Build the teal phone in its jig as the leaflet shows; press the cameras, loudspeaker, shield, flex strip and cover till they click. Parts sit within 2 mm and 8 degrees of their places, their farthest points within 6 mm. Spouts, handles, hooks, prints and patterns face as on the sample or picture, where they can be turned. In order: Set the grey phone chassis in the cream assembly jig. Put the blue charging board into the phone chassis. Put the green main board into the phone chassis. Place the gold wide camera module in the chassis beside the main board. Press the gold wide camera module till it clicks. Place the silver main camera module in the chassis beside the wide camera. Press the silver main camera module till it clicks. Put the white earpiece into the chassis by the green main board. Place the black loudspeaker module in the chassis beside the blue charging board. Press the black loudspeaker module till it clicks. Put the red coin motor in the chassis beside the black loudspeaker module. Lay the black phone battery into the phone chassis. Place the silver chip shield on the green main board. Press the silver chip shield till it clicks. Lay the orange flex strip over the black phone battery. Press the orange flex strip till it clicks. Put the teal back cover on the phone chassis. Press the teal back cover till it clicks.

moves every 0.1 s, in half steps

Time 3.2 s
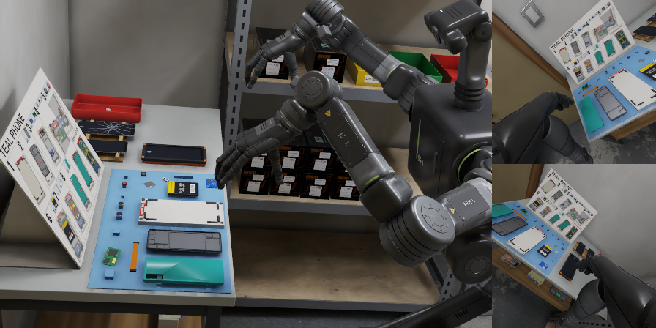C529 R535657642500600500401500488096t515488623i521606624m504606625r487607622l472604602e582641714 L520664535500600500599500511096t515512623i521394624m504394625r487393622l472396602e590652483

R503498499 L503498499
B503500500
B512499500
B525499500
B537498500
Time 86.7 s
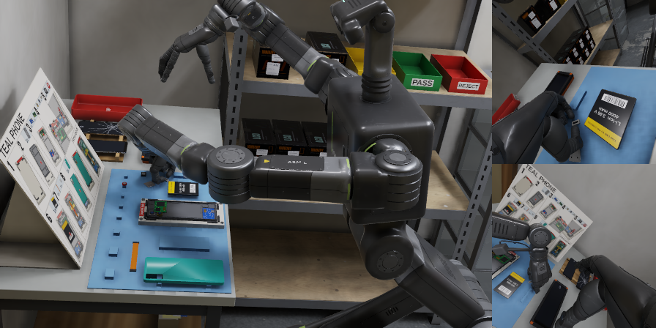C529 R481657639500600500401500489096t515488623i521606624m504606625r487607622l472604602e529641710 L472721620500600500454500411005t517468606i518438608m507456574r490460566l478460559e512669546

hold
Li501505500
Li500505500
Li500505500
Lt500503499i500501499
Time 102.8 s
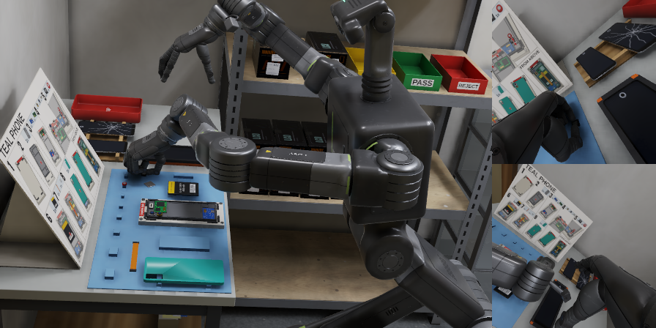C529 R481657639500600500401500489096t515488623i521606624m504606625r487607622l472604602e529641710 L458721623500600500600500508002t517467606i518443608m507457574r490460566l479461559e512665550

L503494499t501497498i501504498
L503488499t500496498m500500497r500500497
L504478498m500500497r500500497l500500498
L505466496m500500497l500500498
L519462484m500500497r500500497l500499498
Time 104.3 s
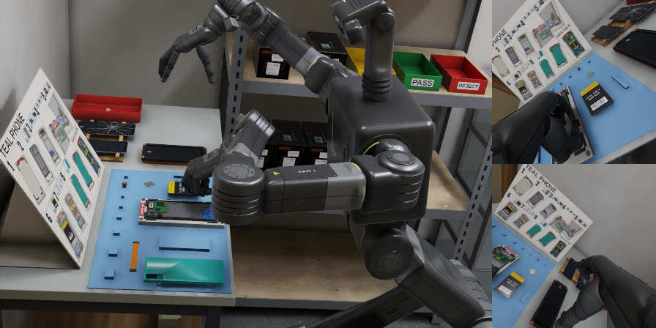C529 R481657639500600500401500489096t515488623i521606624m504606625r487607622l472604602e529641710 L498713591499600500600501508002t518466606i519443608m507455566r490459559l479460553e514661515

L548508464
L526510481
L511506493
hold
hold
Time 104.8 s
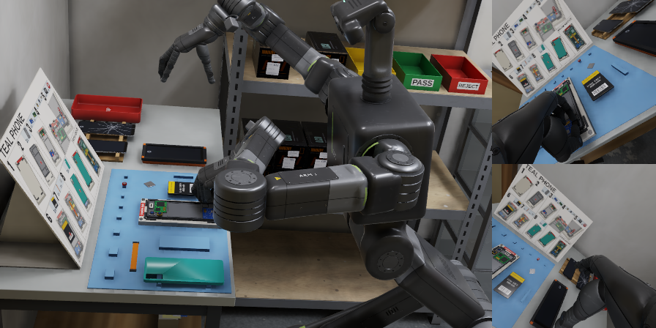C529 R481657639500600500401500489096t515488623i521606624m504606625r487607622l472604602e529641710 L503715588500600500600500508002t518466606i519443608m507455566r490459559l479460553e516662511

hold
hold
L502502497500494500500
L502506497500488500500
L501508498500490500500
L501506498
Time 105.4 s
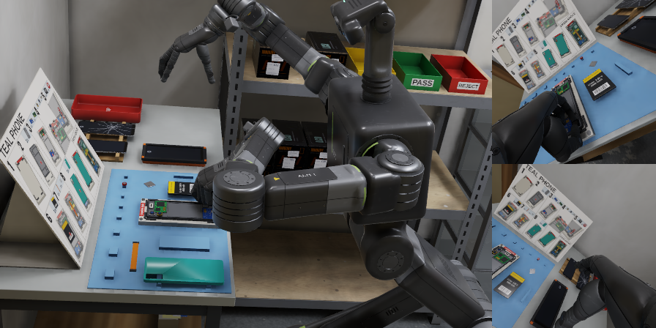C529 R481657639500600500401500489096t515488623i521606624m504606625r487607622l472604602e529641710 L503716588500600500599500513002t518466606i519443608m507455566r490459559l479460553e515663513

hold
hold
hold
L503498499
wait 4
L503498499502498501500
hold
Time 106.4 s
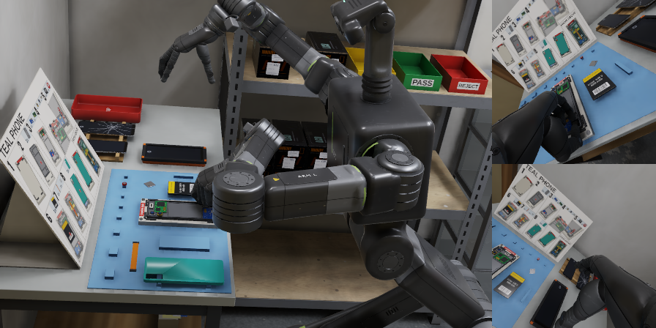C529 R481657639500600500401500489096t515488623i521606624m504606625r487607622l472604602e529641710 L503717588500600500599500514002t518466606i519443608m507455566r490459559l479460553e515664513

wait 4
Lt500498499i500502499
Lt501500500i500501500
Lt500501500i500499500
Lt500502500i500498500
Li500497500
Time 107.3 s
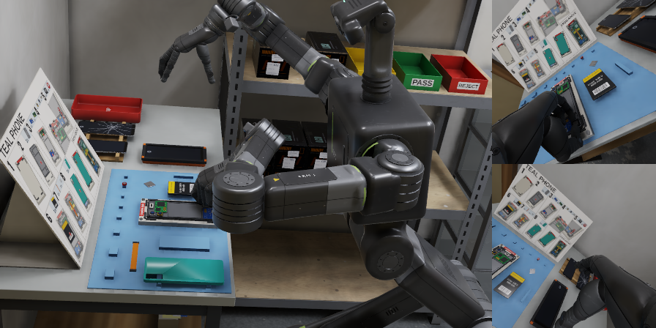C529 R481657639500600500401500489096t515488623i521606624m504606625r487607622l472604602e529641710 L503717588500600501599500514003t518467606i519442608m507455566r490459559l479460553e515664513

Lt499500500i500497500m500501504r500500502l500500502
L501496498t500499500m500501505
L501490498i499499500m500500506r499499504
L501490498m500500504r500500504l500500502
Lm500500503r500499503
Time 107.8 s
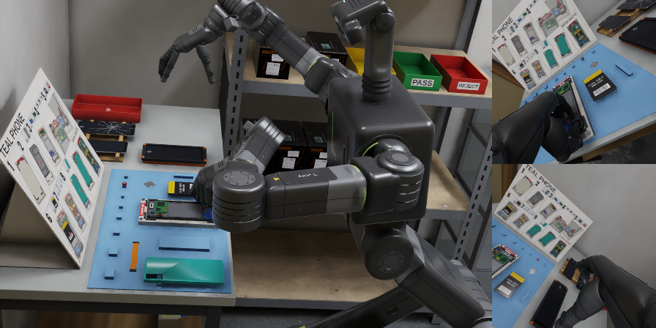C529 R481657639500600500401500489096t515488623i521606624m504606625r487607622l472604602e529641710 L503716588500600501599500514004t518467606i518439608m507456572r490459563l478460556e515664513

Lr500500502l500500502
Lr500500502
Ll500500501
Lr500501501
Ll500501501
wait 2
Lt500495500i501506500l501501501
hold
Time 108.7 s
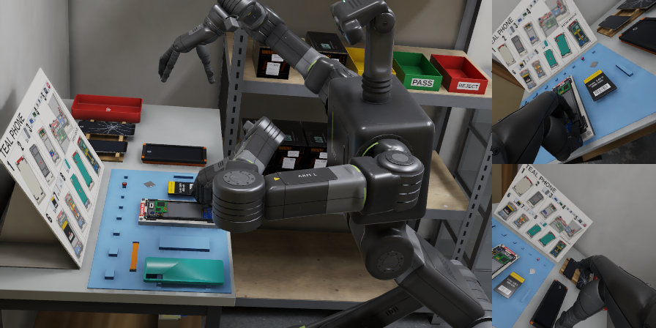C529 R481657639500600500401500489096t515488623i521606624m504606625r487607622l472604602e529641710 L503716588500600501599500514001t518465606i518442608m507456574r490460566l478461559e515664513

Li501506500
L503502499i501506499
L503506499
L501512498t500499500
L501512498t500497500i500501500
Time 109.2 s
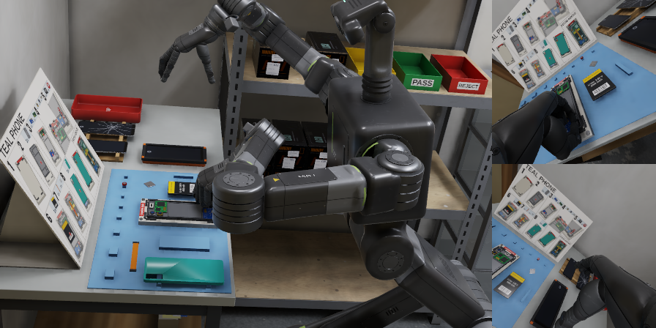C529 R482657639500600500401500489096t515488623i521606624m504606625r487607622l472604602e529641710 L503717588499600501599501514000t518462606i520449607m507456574r490460566l479461560e515664513

L504514498
L503514499t500496501
hold
Lt500497501
Lt500501500i499500501
Lt501496497i501505498m500500499r500500499l500499499
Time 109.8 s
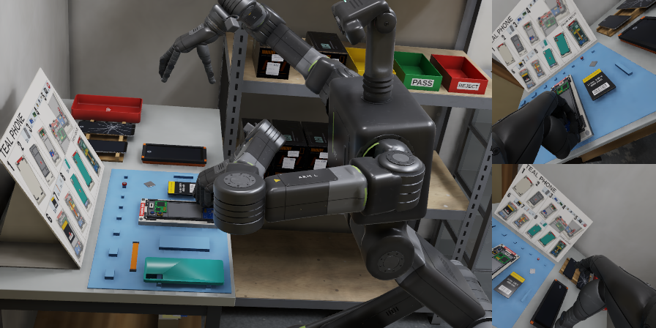C529 R482657639500600500401500489096t515488623i521606624m504606625r487607622l472604602e529641710 L503717588499600501599501515000t517460605i519449606m507456574r490460566l479461560e515665513

Lt502490494i502510495m500500497r500500497l501500497
Lt503486492i503512493l501500497
Lm500500497r500500497l501500497
L504508498
L504498498t502492496i502506497l500499500
L502486497t501501500i500496500m499500502r500500502l500500502
